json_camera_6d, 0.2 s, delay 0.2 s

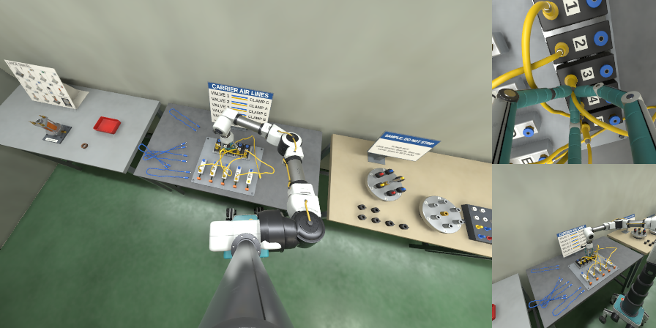R -101 -109 1149, 8 31 95, 84 -53 10, 2, tips 0 -10 199, 6 4 199, -3 4 199. Base. Head -2 69. Camera 1141, 0 -36 -93
{"arm": {"position": [-0.101, -0.109, 1.149], "rotation": [-0.536, -0.788, 0.304, 0.840, -0.532, 0.101], "gripper": 0.002, "thumb": [0.000, -0.010, 0.199], "index": [0.006, 0.004, 0.199], "middle": [-0.003, 0.004, 0.199]}, "base": [0.000, 0.000, 0.000], "head": [-0.037, 1.200]}

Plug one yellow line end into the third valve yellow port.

{"arm": {"position": [-0.100, -0.110, 1.146], "rotation": [-0.535, -0.788, 0.305, 0.841, -0.533, 0.100], "gripper": 0.023, "thumb": [0.000, 0.009, 0.192], "index": [-0.020, -0.011, 0.186], "middle": [0.019, -0.010, 0.187]}, "base": [0.000, 0.000, 0.000], "head": [-0.037, 1.200]}
